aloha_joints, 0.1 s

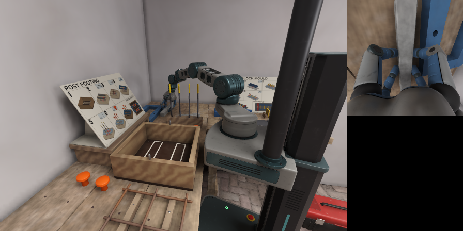R joints 59 -27 70 45 -17 53 16, 671 -396 27, 25 5 -97, 81 -56 18, 48, tips 0 -34 156, 33 0 157, 0 33 157, -34 0 157. Torso joints 595. Base. Camera 3 673 470, 46 -81 -37, -87 -48 -3
[1.034, -0.469, 1.217, 0.781, -0.298, 0.931, 0.281, 0.30, 0.000, -0.034, 0.156, 0.033, 0.000, 0.157, 0.000, 0.033, 0.157, -0.034, 0.000, 0.157, 0.595, 0.000, 0.000, 0.000]

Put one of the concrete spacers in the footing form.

[1.036, -0.471, 1.212, 0.785, -0.303, 0.929, 0.286, 0.21, 0.000, -0.012, 0.146, -0.001, 0.000, 0.139, 0.000, -0.001, 0.139, 0.001, 0.000, 0.138, 0.595, 0.000, 0.000, 0.000]
